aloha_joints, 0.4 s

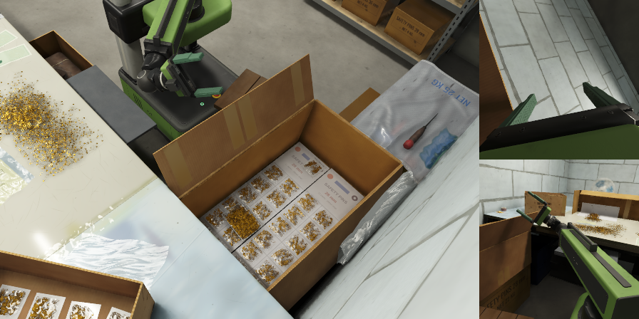R joints 53 9 123 -77 -9, 572 -341 952, 79 32 53, -49 -19 85, 110. Torso joints 318. Camera 1134 -852 1716, -33 42 -85, 70 71 8
[0.921, 0.009, 2.142, -1.342, -0.151, 1.00, 0.318]

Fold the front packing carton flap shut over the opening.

[0.894, 0.009, 1.910, -1.169, -0.139, 1.00, 0.318]
